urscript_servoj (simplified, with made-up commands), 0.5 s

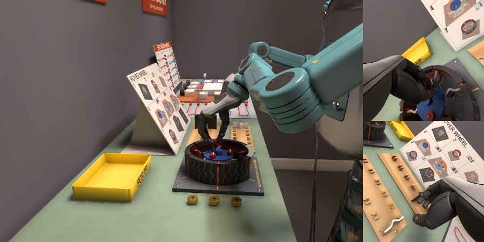R joints -12 47 19 125 57 -72 -5, 381 -375 108, 0 0 -100, 94 34 0, 24, tips 15 27 124, 24 66 125, 6 66 125. L joints 60 17 -81 108 19 -101 92, 448 31 88, 0 0 -100, -98 -21 0, 8, tips 15 -34 124, 25 -58 126, 6 -57 125. Torso joints 342. Base. Camera 421 888 387, 13 -95 -27, -99 -13 -2
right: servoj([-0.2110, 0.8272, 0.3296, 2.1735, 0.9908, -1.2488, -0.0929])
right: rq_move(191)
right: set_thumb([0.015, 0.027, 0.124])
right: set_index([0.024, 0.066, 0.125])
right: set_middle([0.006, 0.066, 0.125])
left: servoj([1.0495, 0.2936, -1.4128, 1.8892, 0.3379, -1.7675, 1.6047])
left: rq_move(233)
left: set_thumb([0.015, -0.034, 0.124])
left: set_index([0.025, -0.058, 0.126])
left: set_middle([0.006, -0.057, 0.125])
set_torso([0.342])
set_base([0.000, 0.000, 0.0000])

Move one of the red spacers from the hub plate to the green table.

right: servoj([-0.2115, 0.8285, 0.3330, 2.1756, 0.9933, -1.2508, -0.0919])
left: servoj([1.1045, 0.8850, -1.4165, 2.2133, 0.5369, -1.2533, 1.1497])
left: rq_move(255)
left: set_thumb([0.016, -0.046, 0.121])
left: set_index([0.023, -0.052, 0.124])
left: set_middle([0.006, -0.051, 0.122])
set_torso([0.340])
set_base([0.000, 0.000, 0.0001])
